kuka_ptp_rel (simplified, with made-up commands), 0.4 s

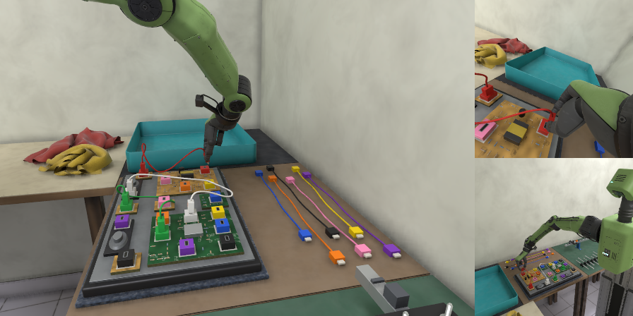R joints -50 75 53 44 92, 244 -639 88, 9 26 -96, 99 -16 5, 6, tips 15 32 124, 15 61 125, 7 44 63, -10 42 56. Torso joints 772. Base. Camera -572 -435 359, 89 -32 -32, -34 -94 -1

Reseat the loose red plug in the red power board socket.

PTP_REL {A1 -0.01, A2 -0.85, A3 2.43, A4 -2.84, A5 -1.15}
GRIP(0.0)
